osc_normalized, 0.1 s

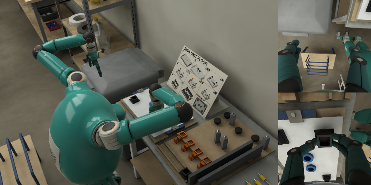R 365 -61 941, -2 0 -100, -100 0 2, 32, tips 0 -25 145, 12 25 146, -12 25 146. L 221 454 1076, 0 0 -100, 0 -100 0, 126, tips 0 75 145, 12 -74 147, -12 -74 147. Base. Camera -206 -1105 2158, 32 70 -64, 87 -48 -9

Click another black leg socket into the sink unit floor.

[0.002, 0.002, -0.005, 0.002, -0.003, 0.000, 0.72, 0.000, 0.000, 0.000, 0.000, 0.000, 0.000, 0.000, 0.000, 0.000, 0.000, 0.000, 0.000, 0.000, 0.000, 0.000, -1.00, 0.000, 0.000, 0.000, 0.000, 0.000, 0.000, 0.000, 0.000, 0.000, 0.000, 0.000, 0.000]
